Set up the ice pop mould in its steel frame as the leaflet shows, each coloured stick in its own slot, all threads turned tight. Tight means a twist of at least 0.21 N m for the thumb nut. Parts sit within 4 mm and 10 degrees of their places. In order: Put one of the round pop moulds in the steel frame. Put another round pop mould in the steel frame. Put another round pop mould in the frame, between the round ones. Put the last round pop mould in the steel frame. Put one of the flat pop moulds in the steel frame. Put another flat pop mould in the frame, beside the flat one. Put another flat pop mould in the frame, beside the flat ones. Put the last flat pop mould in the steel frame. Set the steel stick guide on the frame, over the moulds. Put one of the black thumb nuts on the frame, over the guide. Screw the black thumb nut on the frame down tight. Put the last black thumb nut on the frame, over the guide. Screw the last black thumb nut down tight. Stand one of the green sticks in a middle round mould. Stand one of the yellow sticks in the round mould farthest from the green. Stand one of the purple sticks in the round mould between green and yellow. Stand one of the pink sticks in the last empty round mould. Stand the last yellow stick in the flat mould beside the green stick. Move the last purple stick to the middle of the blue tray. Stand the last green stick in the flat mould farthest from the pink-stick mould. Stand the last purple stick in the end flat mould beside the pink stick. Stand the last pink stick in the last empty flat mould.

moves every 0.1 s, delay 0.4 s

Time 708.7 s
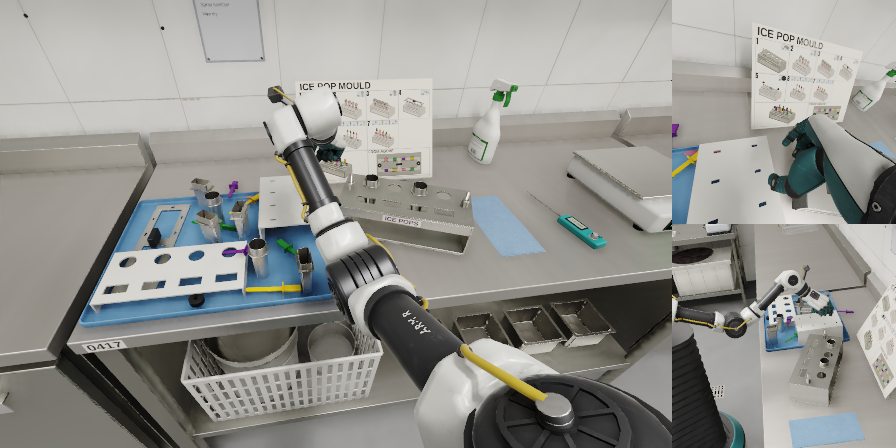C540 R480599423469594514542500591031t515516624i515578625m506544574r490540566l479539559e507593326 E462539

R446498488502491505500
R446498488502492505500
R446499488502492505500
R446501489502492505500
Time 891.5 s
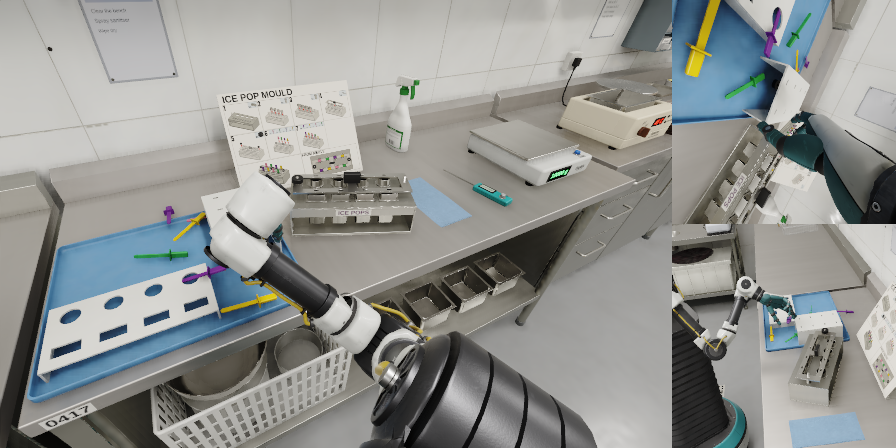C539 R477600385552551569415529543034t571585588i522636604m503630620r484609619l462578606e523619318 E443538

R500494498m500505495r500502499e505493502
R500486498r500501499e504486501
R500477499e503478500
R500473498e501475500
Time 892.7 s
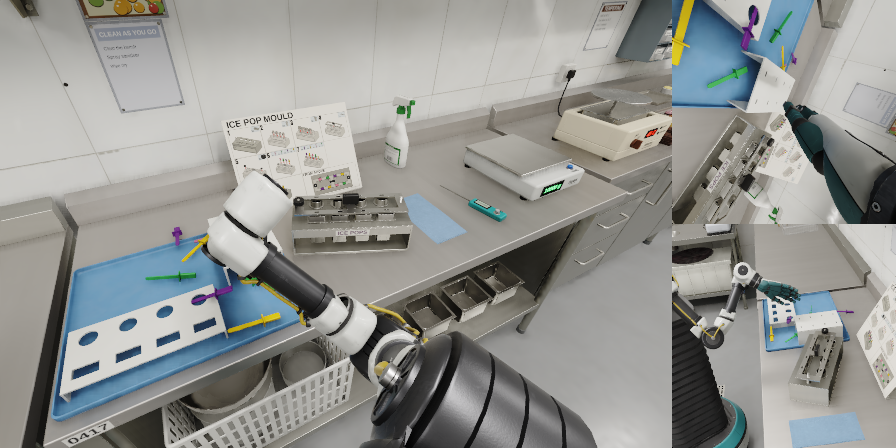C538 R475598386552551569414529543030t556604574i527643597m504653602r482645597l460623585e519619319 E443538

Re506493500
R500500499
hold
hold
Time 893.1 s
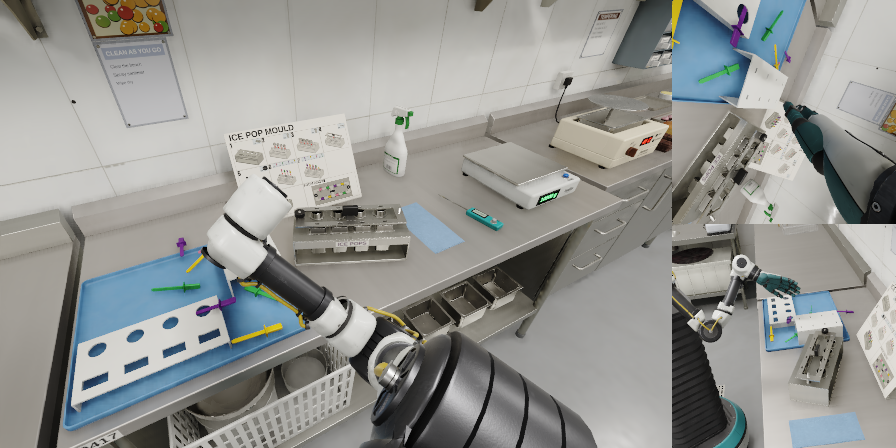C538 R474600387552551569414529543030t556604574i527643597m504653602r482645597l460623585e519620319 E443538

hold
R499509499501502507500
R499523500501505514500
R500536500500506521500
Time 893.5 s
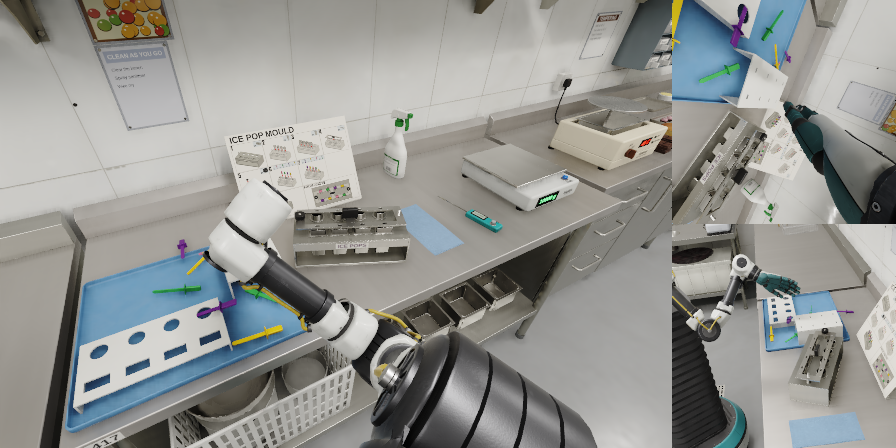C538 R474600387552551569415529543030t556604574i527643597m504653602r482645597l460623585e519620318 E443538

R500543499499507526500
R500546494497506528500
R499545489494504527500
R498544483490503527500
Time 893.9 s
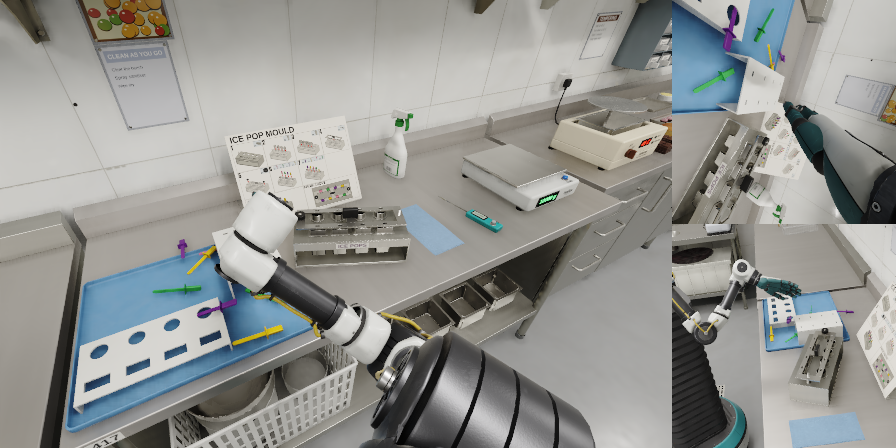C538 R474609387546559566414513548030t556604574i527643597m504653602r482645597l460623585e531620317 E443538

R499544478487503526500
R501541474485503525500
R502538472483502523500
R504536469480502521500
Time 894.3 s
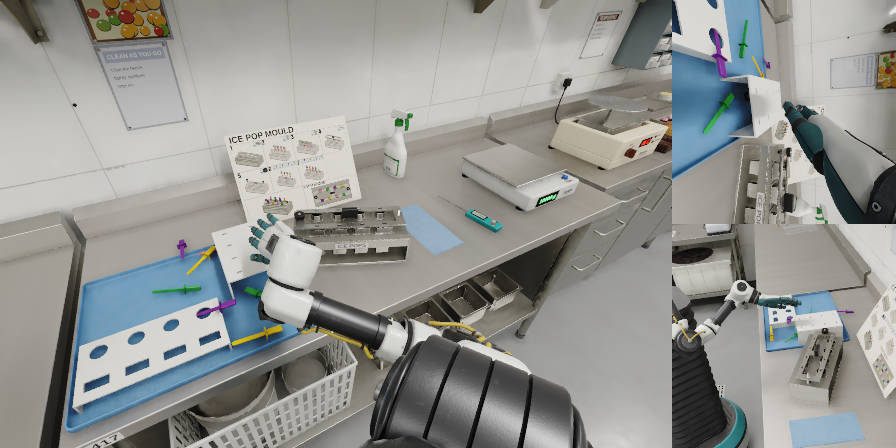C538 R473630383523578558418484555030t556604574i527643597m504653602r482645597l460623585e552615312 E443538

R505534466478503520500
R507530463476504518500
R508526463476504515500
R507520469480503512500
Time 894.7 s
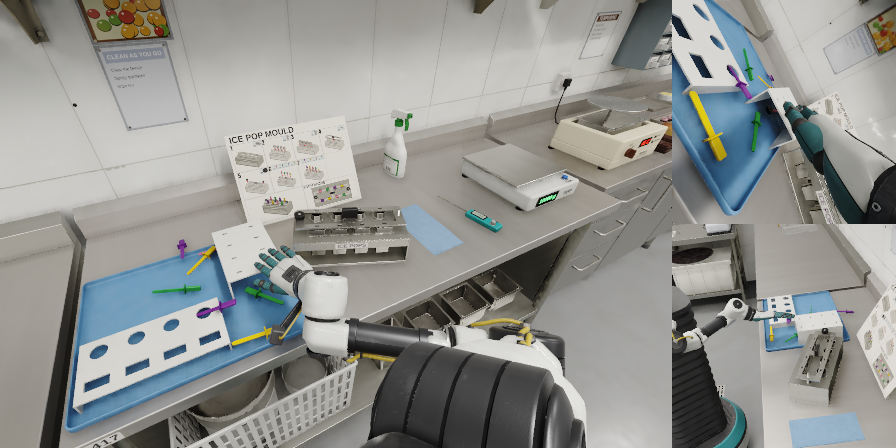C538 R473647371496593537428472563030t556604574i527643597m504653602r482645597l460623585e567605309 E443538

R505515476484502509500
R501508487491501505500
R499502496
hold
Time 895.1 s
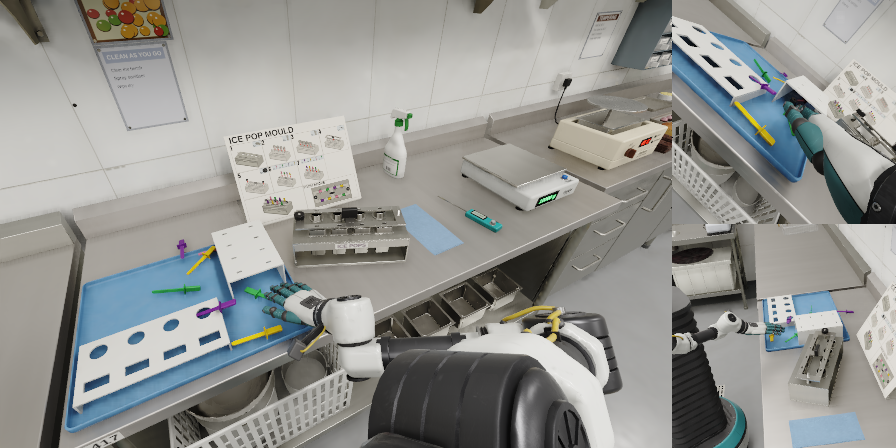C538 R476659355475597507437479575030t556604574i527643597m504653602r482645597l460623585e576596308 E443538

hold
hold
hold
R498499499
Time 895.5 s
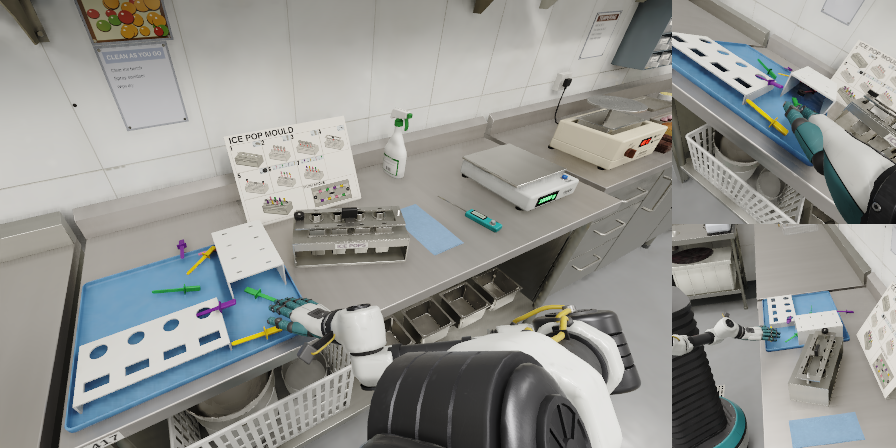C538 R476661352471596499439482577030t556604574i527643597m504653602r482645597l460623585e577595308 E443538

hold
hold
hold
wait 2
R497500500
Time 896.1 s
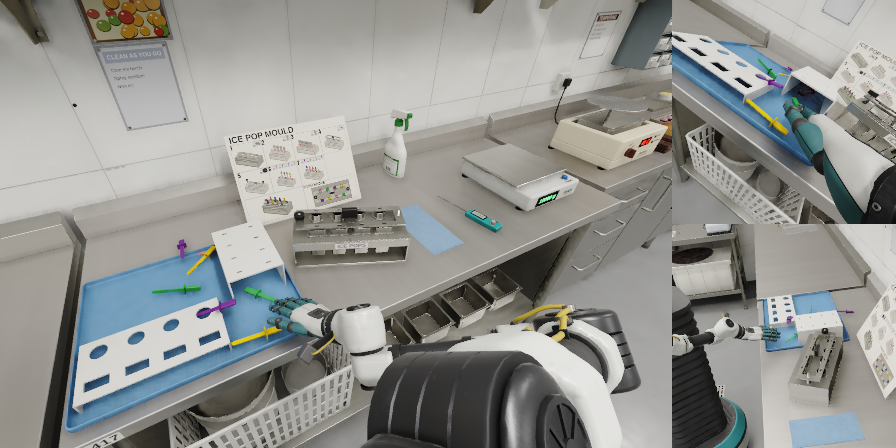C538 R476661352471596499439482577030t556604574i527643597m504653602r482645597l460623585e577595308 E443538

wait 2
R498499500
hold
R497500501
R492503505
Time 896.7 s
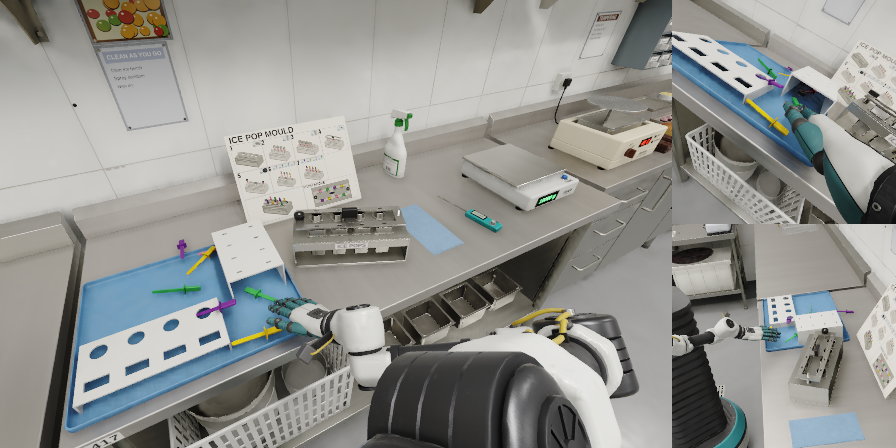C538 R476662352471596499439482577030t556604574i527643597m504653602r482645597l460623585e577596307 E443538

R486507510
R482508513
R480508514501500500500
R479507517502500502500
R479505519503500504500
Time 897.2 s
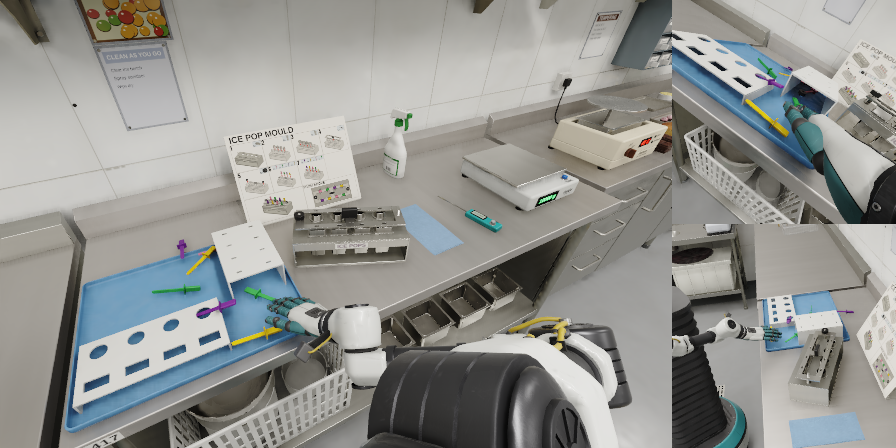C538 R473663354471596499439482577030t556604574i527643597m504653602r482645597l460623585e573603303 E443538

R480504521504501504500
R480503521504501504500
R480503521504500504500
R480503522504500504500
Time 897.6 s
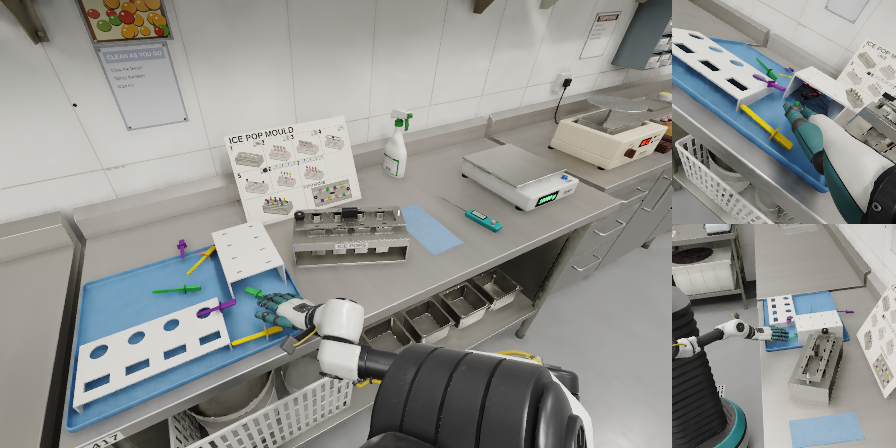C538 R465667361468595501439478576030t556604574i527643597m504653602r482645597l460623585e563616299 E443538

R481504522504500504500
R481503522504500504500
R482503522504500504500
R482503522504501504500
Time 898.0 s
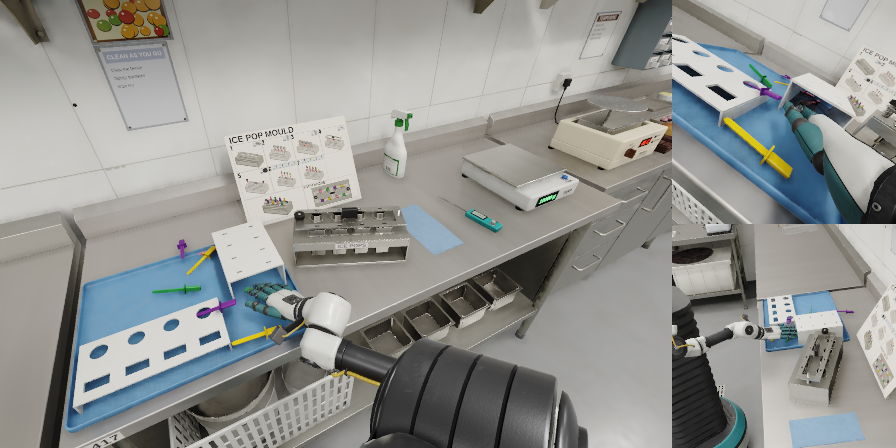C538 R457669371463593506441471575030t556604574i527643597m504653602r482645597l460623585e552623299 E443538

R482503522504501505500
R483503521504500504500
R487503516503500503500
R492504509502500502500
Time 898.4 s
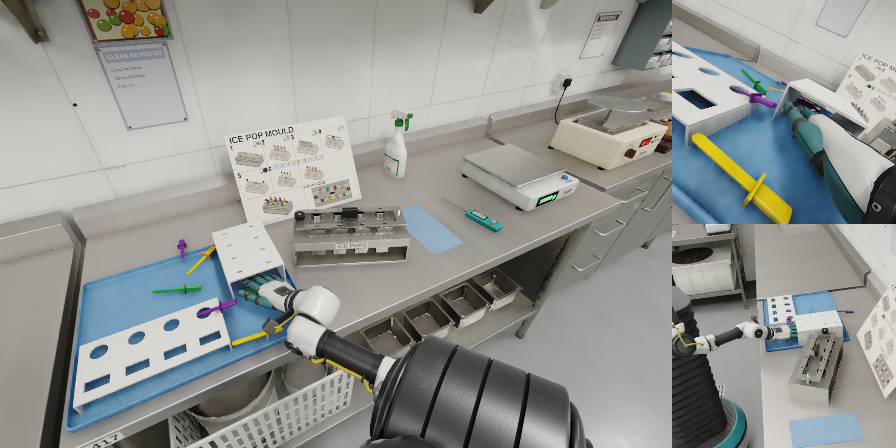C538 R450671381458590511443464573030t556604574i527643597m504653602r482645597l460623585e541626302 E443538

R497505503
R499505500
hold
R500500498
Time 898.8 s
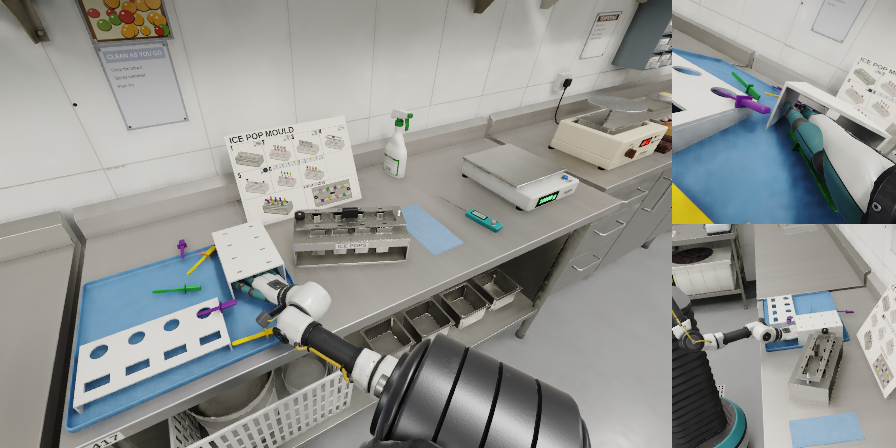C538 R444673388453587515445458572030t556604574i527643597m504653602r482645597l460623585e532627304 E443538

R504498494499500499500
R507497489498500498500m500499502
R509496486498500497500
R510496485498500497500m500498503
